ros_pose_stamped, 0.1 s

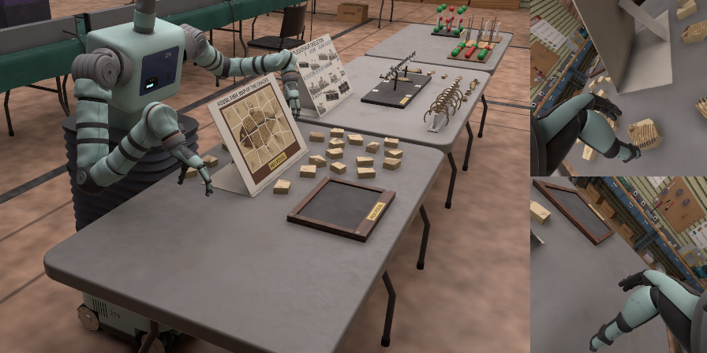R 451 -300 106, 0 0 -100, 100 -9 0, 81, tips 13 -10 103, 18 89 104, 3 90 105. L 393 436 82, 2 1 -100, -73 69 -1, 56, tips 13 -5 105, 18 -74 106, 3 -74 105. Base. Camera 1209 -1375 771, -41 80 -44, 89 46 2
right_pose: {position: {x: 0.4510, y: -0.2995, z: 0.1064}, orientation: {x: 0.737, y: 0.676, z: 0.001, w: 0.001}}
right_gripper: {position: 0.0806}
right_thumb: {thumb_x: 0.0126, thumb_y: -0.0104, thumb_z: 0.1033}
right_index: {index_x: 0.0178, index_y: 0.0890, index_z: 0.1043}
right_middle: {middle_x: 0.0034, middle_y: 0.0896, middle_z: 0.1053}
left_pose: {position: {x: 0.3926, y: 0.4362, z: 0.0818}, orientation: {x: -0.395, y: 0.919, z: 0.001, w: 0.009}}
left_gripper: {position: 0.0561}
left_thumb: {thumb_x: 0.0127, thumb_y: -0.0051, thumb_z: 0.1048}
left_index: {index_x: 0.0176, index_y: -0.0737, index_z: 0.1056}
left_middle: {middle_x: 0.0033, middle_y: -0.0738, middle_z: 0.1053}
base: {forward: 0.0000, left: 0.0000, turn_left: 0.000}

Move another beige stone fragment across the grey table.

right_pose: {position: {x: 0.4508, y: -0.2994, z: 0.1061}, orientation: {x: 0.737, y: 0.676, z: 0.001, w: 0.000}}
right_thumb: {thumb_x: 0.0126, thumb_y: -0.0103, thumb_z: 0.1033}
left_pose: {position: {x: 0.3445, y: 0.4159, z: 0.0782}, orientation: {x: -0.276, y: 0.961, z: 0.001, w: 0.002}}
left_gripper: {position: 0.0564}
left_thumb: {thumb_x: 0.0128, thumb_y: -0.0047, thumb_z: 0.1048}
left_index: {index_x: 0.0176, index_y: -0.0740, index_z: 0.1056}
left_middle: {middle_x: 0.0033, middle_y: -0.0741, middle_z: 0.1054}
base: {forward: -0.0001, left: 0.0000, turn_left: 0.000}
